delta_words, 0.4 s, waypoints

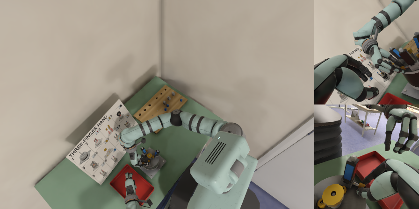R -100 1179 348, 48 87 2, -22 14 -96, 1, tips 13 29 105, 14 48 106, 6 38 54. L -147 1129 253, -4 82 58, 36 55 -75, 24, tips 13 -21 104, 18 -58 105, 4 -58 105. Base. Camera 2086, -1 85 53, 100 1 0

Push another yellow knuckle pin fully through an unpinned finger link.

R right 9 down 2 tipnear 6 close 1t501509497i501491497m500500500 L right 0 close 1t500500500i500500501m500500500 B500500500
